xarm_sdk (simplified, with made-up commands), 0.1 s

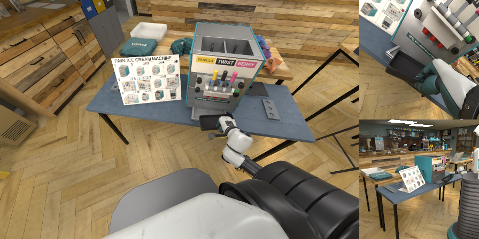R 339 -368 806, 24 -11 -97, 89 -37 26, 0, tips 13 39 124, 22 50 126, 5 52 125, -10 43 56, -22 42 51. Base. Head -20 52. Camera 94 -31 1387, 53 -21 -82, -34 -94 2
arm.set_servo_cartesian([338.7, -368.3, 805.5, 164.9, 0.4, 67.5])
arm.set_gripper_position(0)
arm.move_thumb(12.9, 38.9, 123.6)
arm.move_index(21.6, 50.0, 125.5)
arm.move_middle(5.3, 52.2, 124.8)
arm.move_ring(-10.2, 43.1, 56.0)
arm.move_little(-22.0, 41.9, 50.7)
base.move(0.0, 0.0, 0.0)
head.move(-20.0, 51.7)

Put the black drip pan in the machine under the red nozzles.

arm.set_servo_cartesian([354.1, -364.9, 802.2, 164.9, 0.3, 65.9])
arm.move_thumb(18.5, 66.9, 110.6)
arm.move_index(19.0, 32.7, 117.5)
arm.move_middle(5.0, 39.0, 116.7)
arm.move_ring(-10.6, 42.6, 55.6)
arm.move_little(-21.4, 41.5, 51.5)
base.move(-0.1, -0.1, 0.0)
